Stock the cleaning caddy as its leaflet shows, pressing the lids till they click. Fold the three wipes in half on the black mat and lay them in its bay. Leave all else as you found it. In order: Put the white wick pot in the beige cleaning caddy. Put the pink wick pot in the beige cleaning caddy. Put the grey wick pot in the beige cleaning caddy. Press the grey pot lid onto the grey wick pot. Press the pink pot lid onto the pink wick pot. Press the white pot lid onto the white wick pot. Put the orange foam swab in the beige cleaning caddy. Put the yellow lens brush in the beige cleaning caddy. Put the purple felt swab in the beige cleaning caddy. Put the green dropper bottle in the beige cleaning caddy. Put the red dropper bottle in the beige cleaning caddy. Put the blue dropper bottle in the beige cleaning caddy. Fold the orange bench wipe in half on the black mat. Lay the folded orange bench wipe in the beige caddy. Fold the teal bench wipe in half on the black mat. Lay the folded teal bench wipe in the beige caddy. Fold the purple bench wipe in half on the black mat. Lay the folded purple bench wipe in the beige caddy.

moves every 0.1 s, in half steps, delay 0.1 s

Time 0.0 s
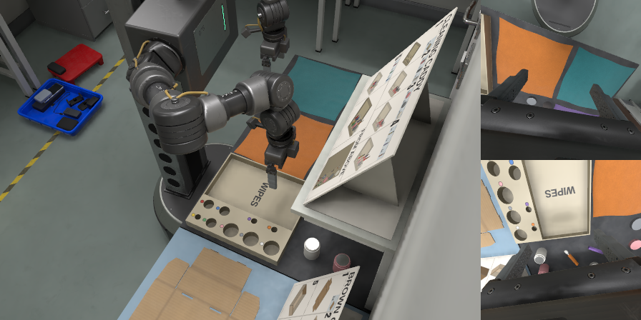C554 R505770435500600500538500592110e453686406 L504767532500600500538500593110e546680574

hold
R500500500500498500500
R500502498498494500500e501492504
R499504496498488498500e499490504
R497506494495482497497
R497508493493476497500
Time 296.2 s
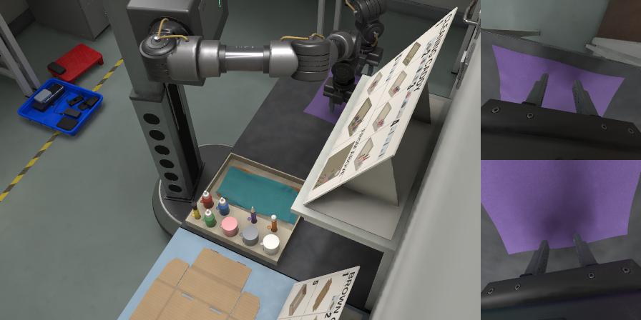C554 R557812520500600500589500454043e526711478 L582812564500600500588500453044e551712609

R501528494 L502526498
R502518498 L500518498
R500512500 L500512498
R498508500 L500508500
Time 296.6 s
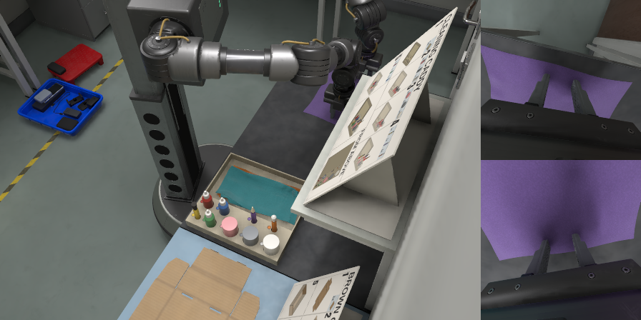C554 R558817519500600500589500454040e525715478 L582817563500600500588500453039e551717607

hold
R500502500500500500497
hold
hold
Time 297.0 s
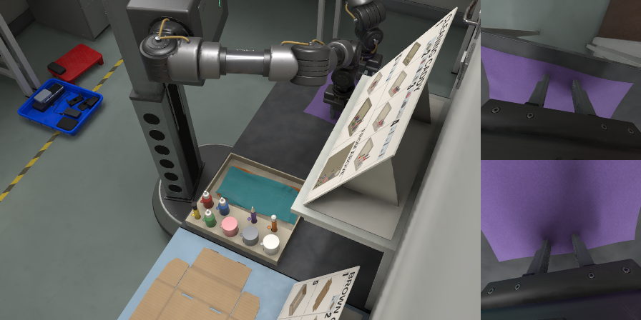C554 R558817519500600500589500453037e525715478 L582817563500600500588500453039e551717606

hold
hold
R500502500500500500497 L500502500500500500496
hold
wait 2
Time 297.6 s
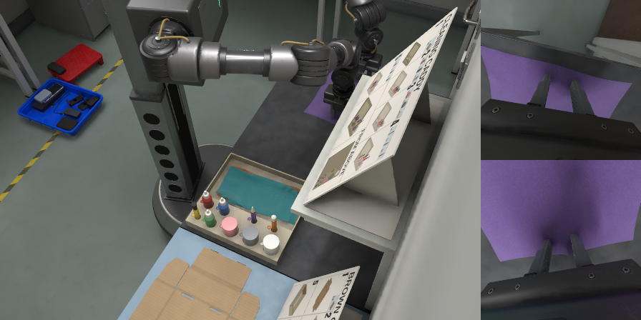C554 R558817519500600500589500453035e525716478 L582817563500600500588500453035e551717606

R500502500500500500496 L500502500500500502495
hold
L500502500500500500500
hold
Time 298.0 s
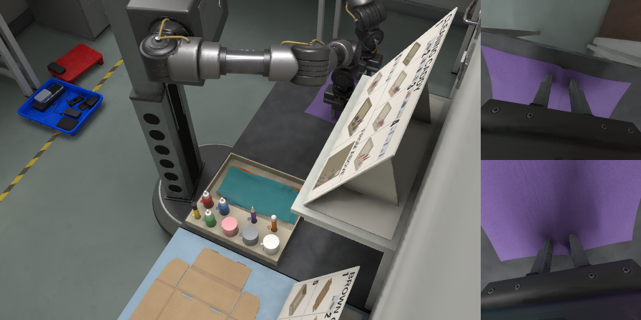C554 R558817519500600500589500453031e525716478 L582817563500600500588500453030e551717606

R500502500500500500496 L500502500500500500496
hold
hold
hold
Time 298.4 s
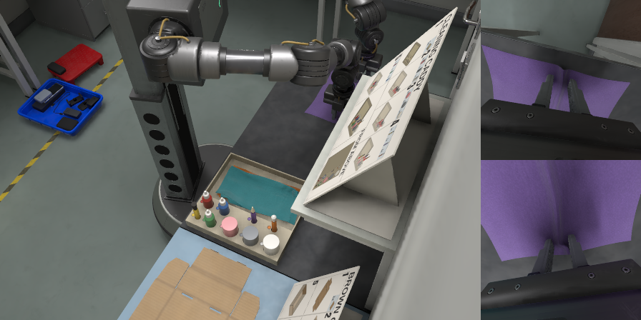C554 R558817519500600500589500453027e525716478 L582817563500600500588500453026e551717606

R500502500500500500496 L500502500500500500496
hold
hold
hold
R500502500500500500495 L498502500500500500496
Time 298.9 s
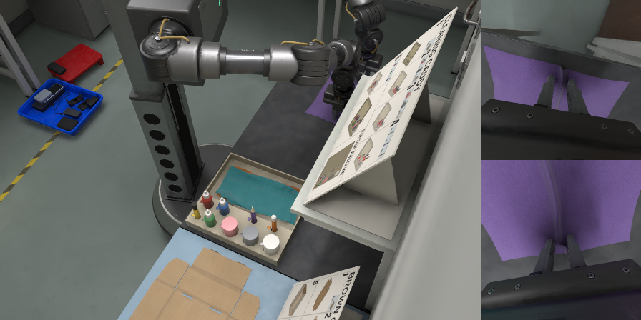C554 R558817519500600500589500453023e525716478 L582817563500600500588500453023e551717606

hold
hold
L500502500
R500502500500500500496 L500502500500500502496
hold
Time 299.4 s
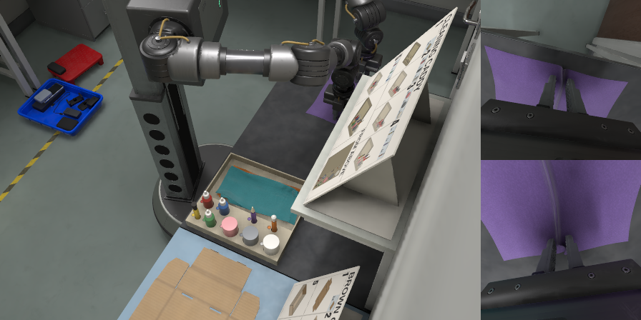C554 R558817519500600500589500453018e525716478 L582817563500600500588500453019e551717606

hold
hold
R500502500500500500496 L500502500500500500496
hold
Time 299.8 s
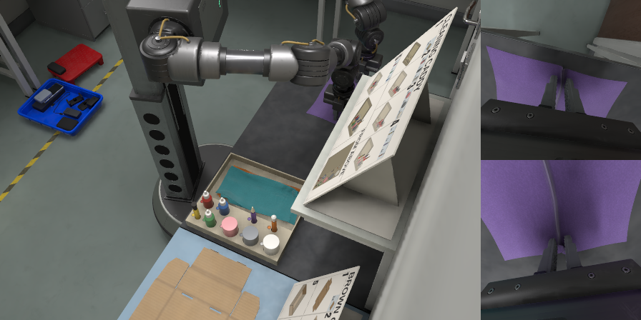C554 R558817519500600500589500453011e525716478 L582817563500600500588500453011e551717606

hold
hold
R500502498500500500497 L500502500500500500497
R500502498500500500497 L500502500500500500497
hold
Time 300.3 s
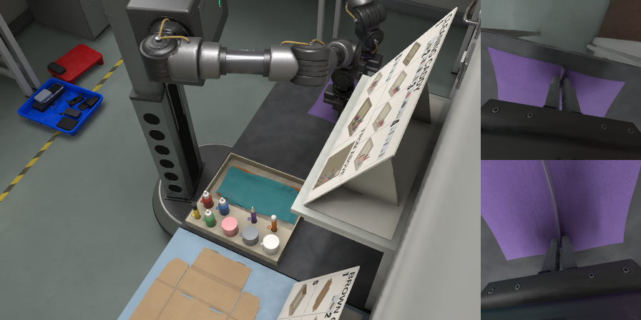C554 R558817519500600500589500453006e525716478 L582817563500600500588500453006e551717606

hold
R500502500500500500495 L500502500500500500495
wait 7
R500490500 L496492503
R498478500 L494480503
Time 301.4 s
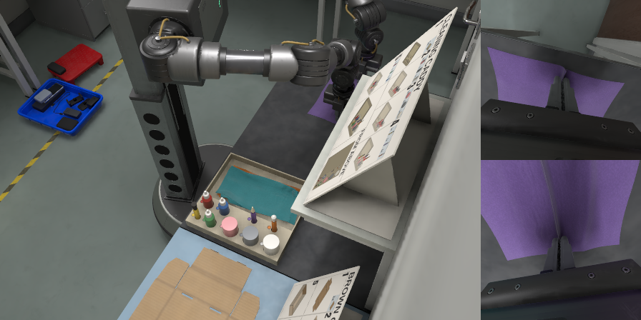C554 R558817519500600500589500454002e525716478 L582817563500600500588500453002e551717606

R494464501 L493464505
R491458504 L491456506
R489454504 L487452507
R485456507 L485454509
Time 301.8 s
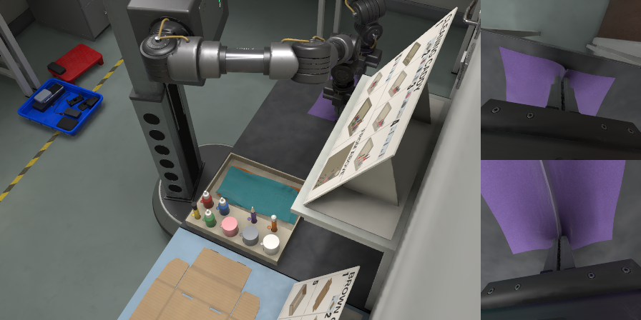C554 R557811520501600500589500454002e526711477 L581811564500600500588500453002e551713609

R483456509 L483456509
R480458510 L480460512
R480458510 L478460512
R478462510 L478460512
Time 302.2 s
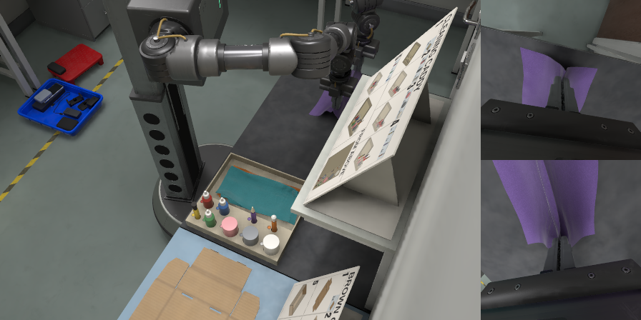C554 R554802522501600500589500453002e525705475 L577802566500600500588500453002e551707614

R478464510 L478462512
R476468511 L476468513
R478470512 L478472512
R478474512 L478474512e495470515
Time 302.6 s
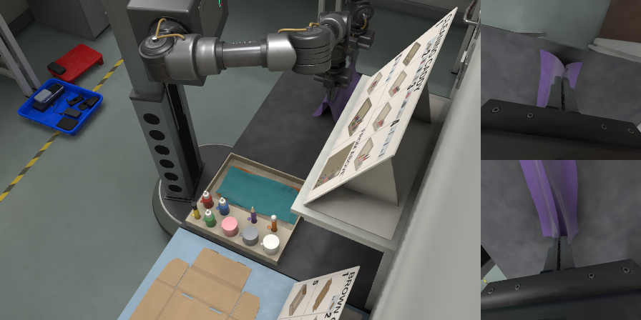C554 R549795524501600500589500453002e525700474 L573795568500600500588500453002e551702620

R476478513 L478476512e493462516
R478478512 L478476512e493466516
R480478510 L480478510
R483484507 L483484509
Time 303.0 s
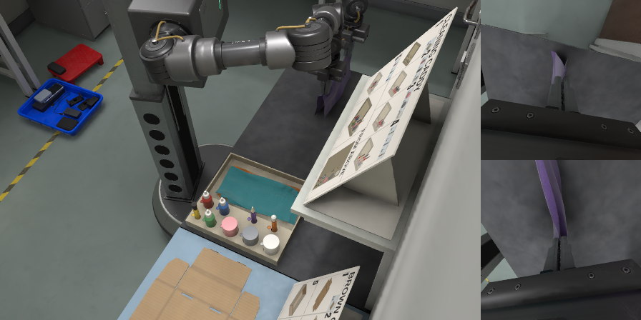C554 R545790526500600500588500453002e524697474 L568790571500600500588500453002e550696623

R491492504 L491492506
hold
R500500500 L500500500
hold
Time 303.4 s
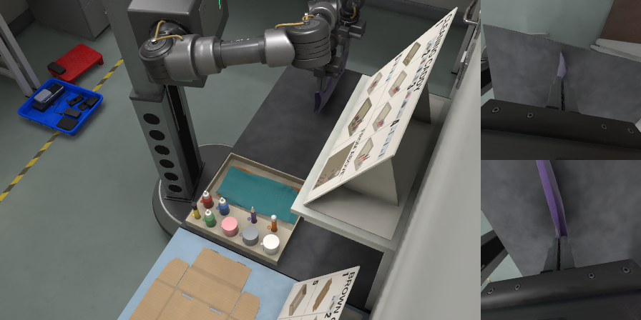C554 R542787528500600500589500454002e524695474 L566787572500600500588500453002e549694625

R498500500498500500500
hold
hold
hold
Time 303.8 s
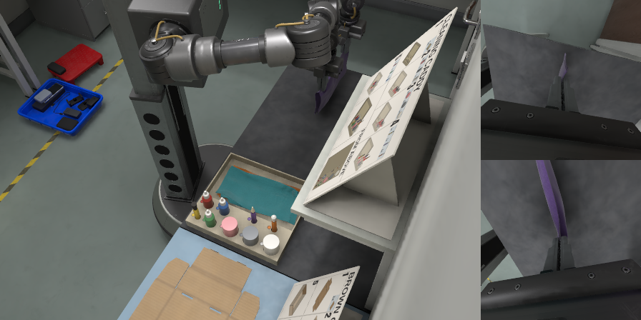C554 R542787528500600500589500454002e524695475 L566787572500600500588500453002e549694625

hold
hold
hold
hold
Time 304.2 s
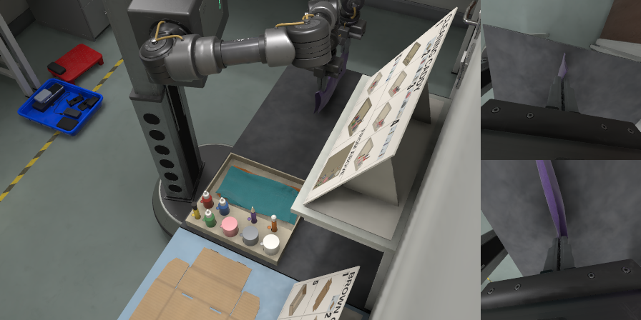C554 R542787528500600500589500453002e524695475 L566788572500600500588500453002e549694625

hold
hold
hold
R496506501 L496506503
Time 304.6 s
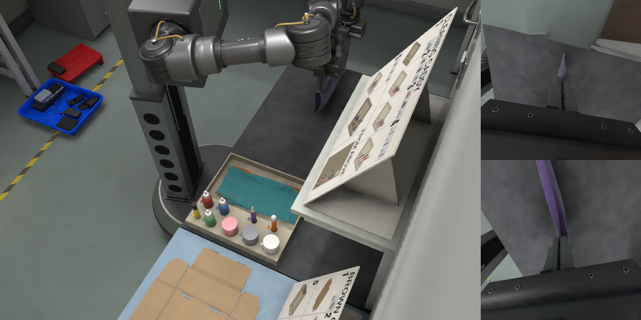C554 R542787528500600500589500453002e524695475 L566788572500600500588500453002e549694625

R493516503 L491516506
R487524507 L487524507
R483528509500500498500 L483528509498500498500
R478530512499500496500 L478530512497498496500
